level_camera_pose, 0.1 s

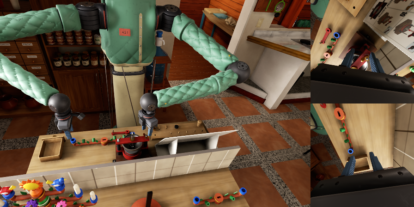R -382 763 610, 0 100 0, 20 0 -98, 43. L 18 753 646, 0 100 0, 61 0 -80, 45. Base. Camera 975, 6 65 76, 100 -9 0
R404691402500600500520500402043 L504688411500600500561500420045 B500500500

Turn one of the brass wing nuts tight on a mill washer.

L502688407500600500560500420046
